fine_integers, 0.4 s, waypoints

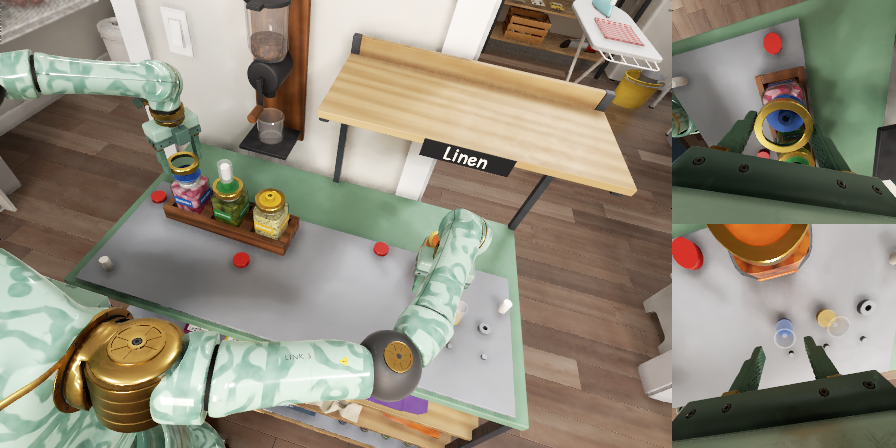R 475 -629 112, 0 0 -100, 0 -100 0, 55. L 588 27 190, 1 -1 -100, 89 -46 2, 73. Base. Camera -4 -460 802, 65 9 -75, 26 -96 11
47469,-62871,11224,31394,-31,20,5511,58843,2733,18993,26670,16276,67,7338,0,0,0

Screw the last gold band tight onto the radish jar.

47802,-63119,8446,31395,-78,12,5511,59198,2747,17538,26670,16276,68,6341,3,61,-1
